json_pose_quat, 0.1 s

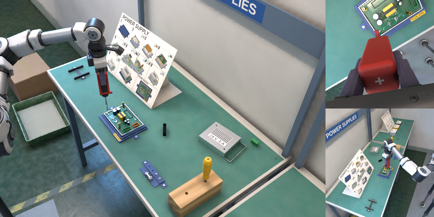R 680 167 229, 0 0 -100, -25 -97 0, 42. Base. Camera 374 -879 1094, 35 62 -70, 87 -49 0
{"arm": {"position": [0.680, 0.167, 0.229], "rotation": [0.001, 0.992, -0.124, 0.002], "gripper": 0.042}, "base": [0.000, 0.000, 0.000]}

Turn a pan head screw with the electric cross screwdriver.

{"arm": {"position": [0.681, 0.166, 0.217], "rotation": [0.001, 0.992, -0.129, 0.002], "gripper": 0.032}}
